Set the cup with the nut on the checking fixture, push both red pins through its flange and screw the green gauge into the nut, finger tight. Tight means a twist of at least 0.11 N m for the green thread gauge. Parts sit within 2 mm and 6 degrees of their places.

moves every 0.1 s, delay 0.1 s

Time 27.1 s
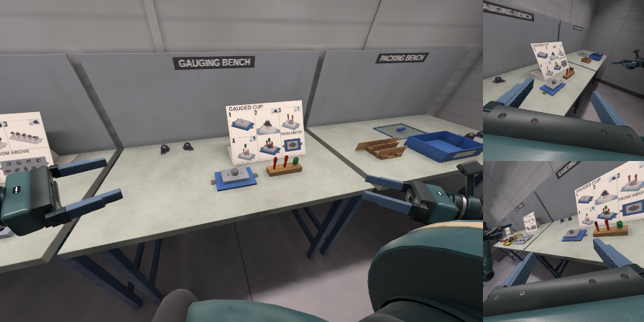C536 R577573322423517561563526573110e601594223 L432558315571516568568509427110e401605229

hold
B504500499
B513499498
B525497495
B538496493
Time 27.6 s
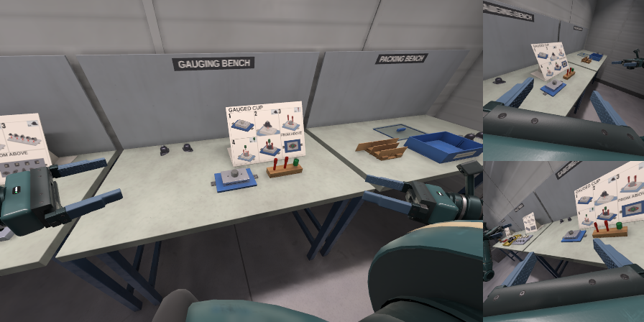C536 R577573322423517561563526573110e601594223 L432558315571516568568509427110e401605229

B549495491
B557494489
B561493488
B565492487
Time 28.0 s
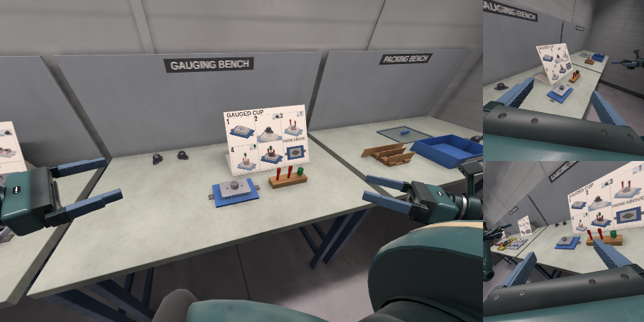C536 R577573322423517561563526573110e601594223 L432558315571516568568509427110e401605229

B564493488
B562493488
B556494489
B549495490
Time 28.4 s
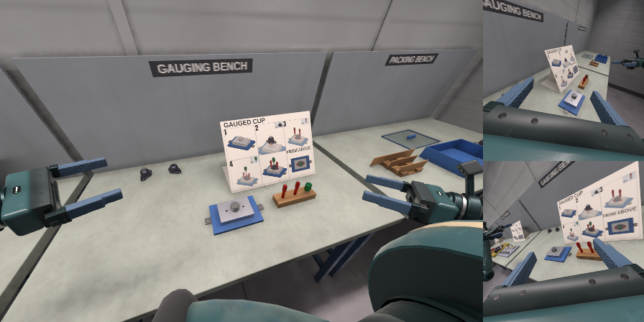C536 R577573322423517561563526573110e601594223 L432558315571516568568509427110e401605229

B539496492
B527497495
B514498497
hold
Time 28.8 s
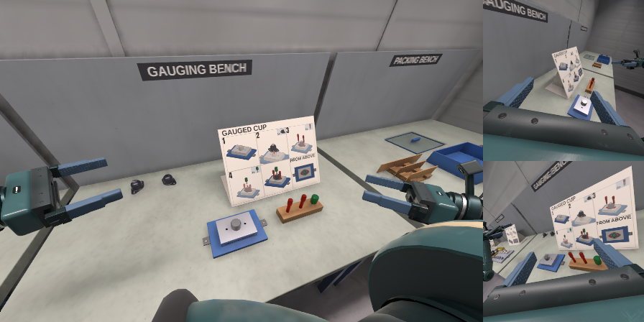C536 R577573322422517561563526573110e601594222 L432558315571517568568508427110e401605228

hold
hold
hold
hold
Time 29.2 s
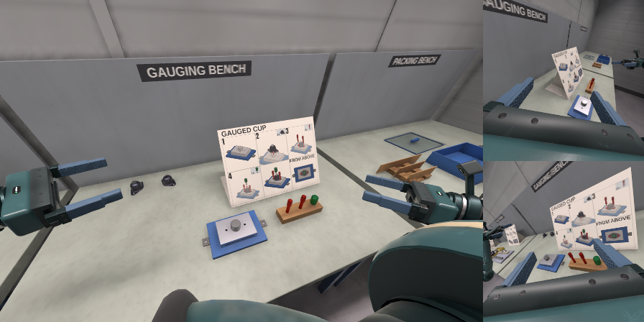C536 R577573322422517561563526573110e601594223 L432558315571516568568509427110e401605229

hold
hold
L493508511497493500460
L485516522493486500460
L481520527492483499464
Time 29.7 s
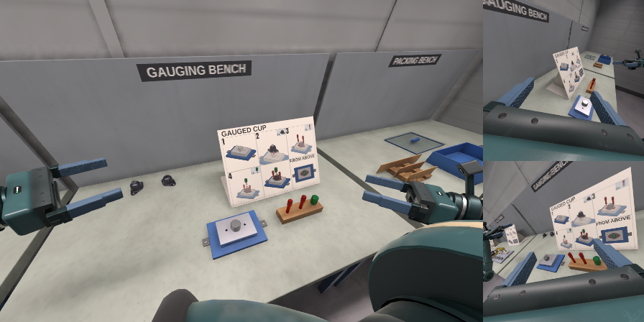C536 R577573322423517561563526573110e601594223 L431560318567519572573507431099e400605228

L480520527492482499500
L481520526492482500500
L481519525492482500500e506502509
L481520525492483500500
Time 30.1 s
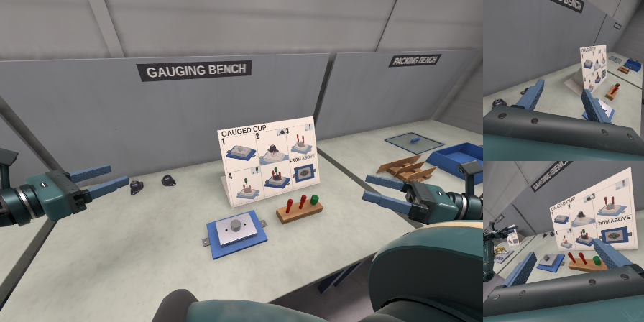C536 R577573322423517561563526573110e601594223 L423568328549527583586500449068e401605229

L482520525492483499500
L481520525492482499500
L481520524492482500500
L481520524492482500500
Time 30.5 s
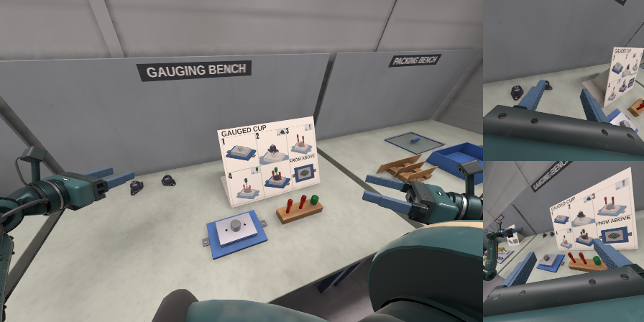C536 R577573322423517561563526573110e601594223 L415578340524538589597494476068e405606236

L481520524492482500500
L481520523492483500500
L481520523491483500500
L481520523491482499500
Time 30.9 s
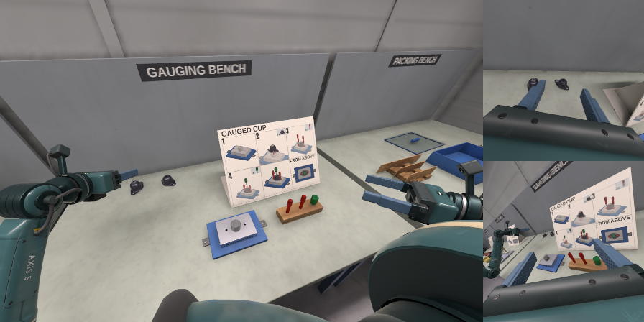C536 R577573322423517561563526573110e601594223 L406586350502549587600492502068e409605245

L483519523492482499500e502490521
L483520523492483500500e474475515
L481520522492483500500e456462513
L480522520492482500500e462458517
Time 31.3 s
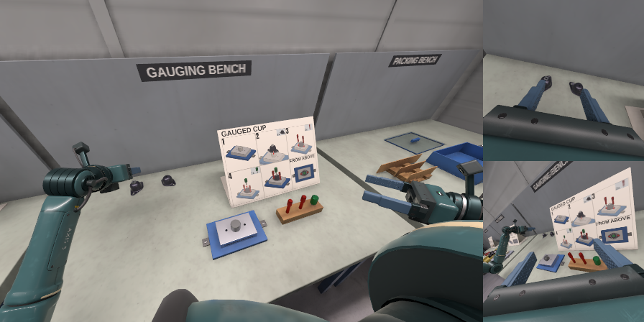C536 R577573322423517561563526573110e601594223 L399595360481560578596494528068e401595253

L481523519492482499500e479462522
L482524518492483499500e492467526
L484526517493485499500e502474526
L487529515496491500500e504482519
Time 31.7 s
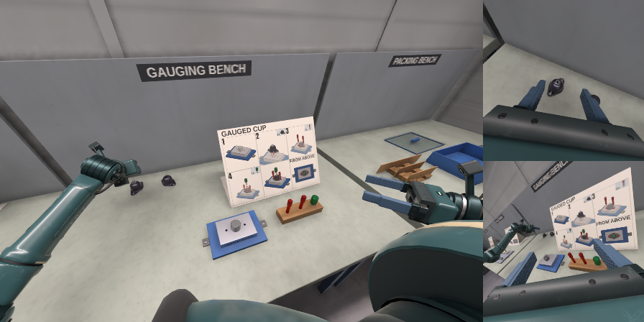C536 R577573322423517561563526573110e601594223 L391605368463568563585499552068e397581263

L490528513e502488512
L495518508e500494505
L499507503
hold
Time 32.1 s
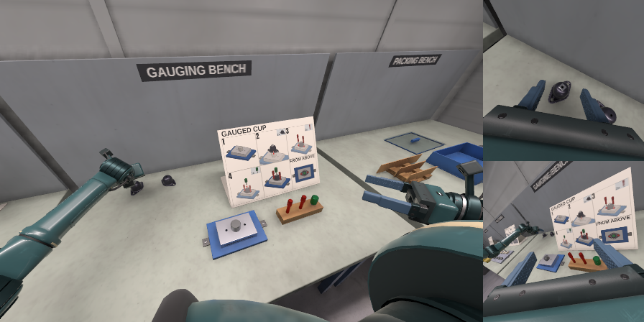C536 R577573322423517561563526573110e601594223 L388614373459569559582500557068e397578267

hold
L497514505499500499500e502495505
L493528509499500499490e505492510
L492529510e507493511
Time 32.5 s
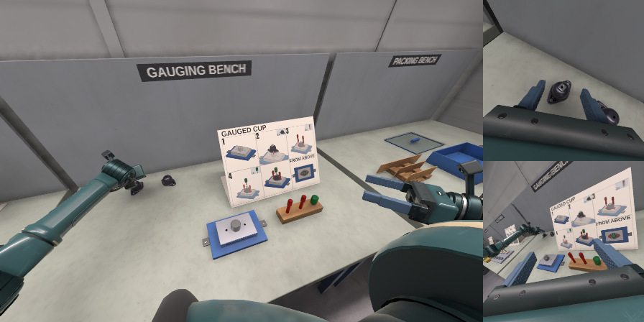C536 R577573322423517561563526573110e601594223 L387620375460570559582500557068e398576269

L494523507e507495509
L497516504500500500500e505496507
L498511502e504498504
Le501499502
